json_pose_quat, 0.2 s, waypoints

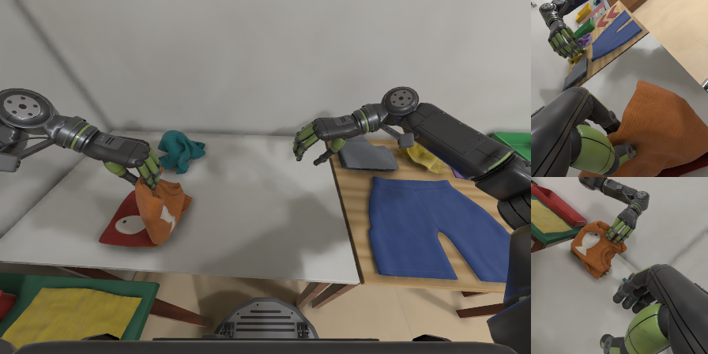R 463 -114 964, -3 43 -90, -7 90 43, 42, tips 15 18 124, 21 75 125, 4 75 125, -12 76 121, -28 78 109. L 385 282 951, 0 -14 -99, -2 99 -14, 3, tips 20 -33 125, 22 -52 126, 8 -49 126, -12 -47 122, -28 -49 109. Base. Camera 100 1 1298, 66 0 -75, 0 -100 0
{"right": {"position": [0.463, -0.114, 0.964], "rotation": [0.007, 0.035, -0.974, -0.222], "gripper": 0.042, "thumb": [0.015, 0.018, 0.124], "index": [0.021, 0.075, 0.125], "middle": [0.004, 0.075, 0.125], "ring": [-0.012, 0.076, 0.121], "little": [-0.028, 0.078, 0.109]}, "left": {"position": [0.385, 0.282, 0.951], "rotation": [0.001, -0.011, 0.998, -0.069], "gripper": 0.003, "thumb": [0.020, -0.033, 0.125], "index": [0.022, -0.052, 0.126], "middle": [0.008, -0.049, 0.126], "ring": [-0.012, -0.047, 0.122], "little": [-0.028, -0.049, 0.109]}, "base": [0.000, 0.000, 0.000]}

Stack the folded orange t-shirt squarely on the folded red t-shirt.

{"right": {"position": [0.463, -0.114, 0.963], "rotation": [0.006, 0.034, -0.975, -0.220], "index": [0.021, 0.076, 0.125], "middle": [0.004, 0.076, 0.125], "little": [-0.028, 0.077, 0.110]}, "left": {"position": [0.385, 0.300, 0.945], "rotation": [0.003, -0.011, 0.995, -0.101], "gripper": 0.000, "thumb": [0.020, -0.072, 0.106], "index": [0.018, -0.028, 0.115], "middle": [0.005, -0.038, 0.120], "little": [-0.027, -0.049, 0.109]}}
